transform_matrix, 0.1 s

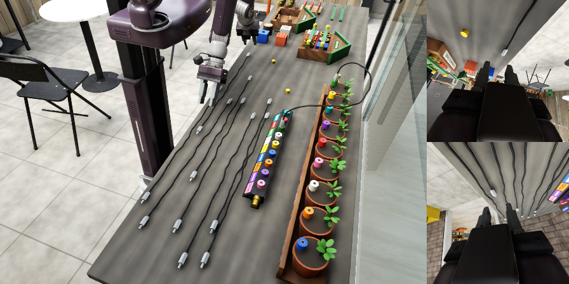R 261 -214 103, 0 -56 -83, 99 -14 9, 36. L 271 289 112, 2 54 -84, -99 -12 -10, 36. Base. Camera 611 -1025 742, -27 67 -69, 93 37 0
right matrix: 0.166 0.986 -0.001 0.261 0.819 -0.138 -0.556 -0.214 -0.549 0.091 -0.831 0.103; gripper: 0.036
left matrix: 0.156 -0.988 0.022 0.271 -0.833 -0.119 0.540 0.289 -0.530 -0.102 -0.842 0.112; gripper: 0.036
base: 0.000 0.000 0.000

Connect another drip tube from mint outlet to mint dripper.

right matrix: 0.062 0.998 0.005 0.252 0.759 -0.044 -0.650 -0.215 -0.648 0.045 -0.760 0.080
left matrix: 0.064 -0.998 0.000 0.254 -0.763 -0.049 0.644 0.304 -0.643 -0.042 -0.765 0.083
